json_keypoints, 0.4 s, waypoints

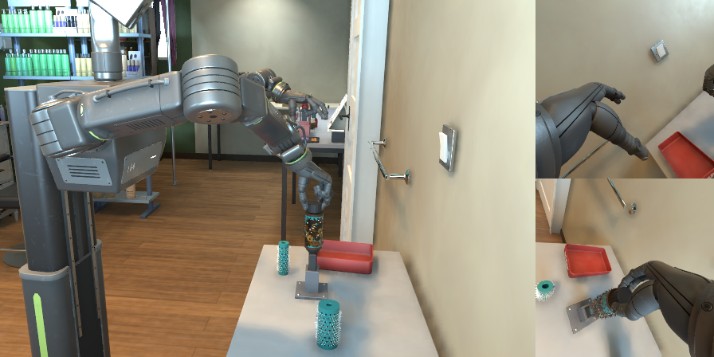R 514 82 230, -1 -2 -100, 80 60 -2, 24, tips 15 22 104, 20 57 105, 5 60 105, -8 34 53, -17 33 48. L 473 345 390, 39 -27 -88, -89 16 -43, 81, tips 13 11 103, 20 -89 104, 5 -89 105, -8 -34 56, -18 -33 50. Base. Camera 600 -982 573, -18 95 -25, 98 18 1
{"right": {"points": [515.6, 83.9, 350.1, 496.7, 69.0, 230.5, 531.9, 95.1, 229.7], "thumb": [15.0, 22.1, 104.0], "index": [20.1, 57.0, 104.8], "middle": [4.9, 60.2, 105.0], "ring": [-8.0, 34.1, 52.7], "little": [-17.5, 32.6, 48.0]}, "left": {"points": [427.0, 376.7, 496.1, 428.7, 352.5, 368.2, 517.9, 336.9, 411.9], "thumb": [12.7, 10.6, 103.2], "index": [19.8, -88.9, 104.3], "middle": [5.3, -89.5, 105.3], "ring": [-8.4, -33.8, 55.7], "little": [-17.7, -33.0, 50.0]}, "base": [0.0, 0.0, 0.000]}

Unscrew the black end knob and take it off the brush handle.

{"right": {"points": [515.7, 83.1, 350.9, 515.0, 67.6, 231.0, 516.6, 96.9, 230.8], "thumb": [14.4, 40.1, 98.4], "index": [19.0, 48.0, 102.8], "middle": [4.7, 48.7, 101.6], "ring": [-8.0, 34.1, 50.7], "little": [-16.7, 33.9, 45.1]}, "left": {"points": [427.1, 377.8, 495.8, 428.7, 353.6, 368.0, 518.0, 338.0, 411.7], "thumb": [12.7, 10.3, 103.3], "middle": [4.8, -89.5, 105.3], "ring": [-8.5, -34.0, 55.7], "little": [-17.4, -33.1, 50.0]}, "base": [-0.4, 0.1, 0.000]}
